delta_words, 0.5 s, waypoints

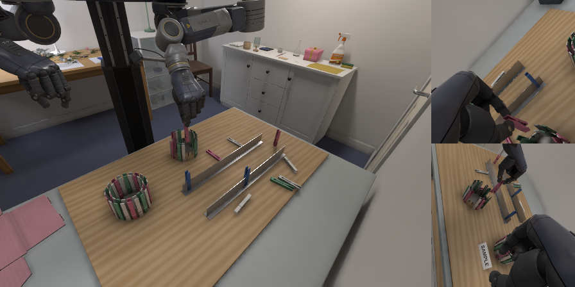R -368 223 422, 0 100 0, 100 0 6, 14, tips 15 26 124, 15 68 125, 7 44 74, -10 41 66, -21 39 59. L -73 306 492, 3 100 -4, -51 5 86, 0, tips 15 -36 123, 16 -54 125, 7 -45 64, -10 -42 56, -22 -42 51. Base. Camera 473, 3 61 79, 100 -4 0

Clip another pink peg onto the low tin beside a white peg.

R right 0 open 1t500501500i499500500m500500500r500500499l500500500 L right 4 down 37 away 1 tipleft 1t502486495i503515493m500500500r500500500l500500500 B500500500
